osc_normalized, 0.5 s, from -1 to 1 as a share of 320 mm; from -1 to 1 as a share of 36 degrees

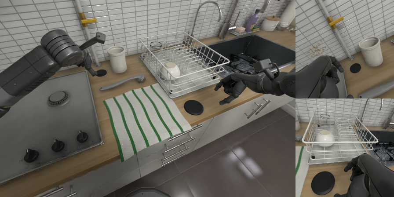R 451 -282 287, 4 45 -89, 100 -9 0, 39, tips 15 10 125, 15 84 126, 6 43 73, -10 40 65, -21 39 59. L 573 235 328, 28 -11 -95, -87 -45 -20, 39, tips 15 -10 115, 15 -84 116, 6 -44 74, -10 -40 66, -21 -39 60. Base. Head 0 45. Camera 96 -1 655, 67 0 -74, 0 -100 0

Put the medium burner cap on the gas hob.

[0.025, 0.062, -0.129, 0.073, -0.007, -0.009, -0.05, 0.000, 0.000, 0.000, 0.000, 0.000, 0.000, 0.000, 0.000, 0.000, 0.000, 0.000, 0.000, 0.000, 0.000, 0.000, 0.157, 0.079, -0.056, -0.209, -0.004, 0.503, 0.19, 0.000, 0.000, 0.000, 0.000, 0.000, 0.000, 0.000, 0.000, 0.000, 0.000, 0.000, 0.000, 0.000, 0.000, 0.000, 0.000, 0.000, 0.000, 0.000, 0.000]
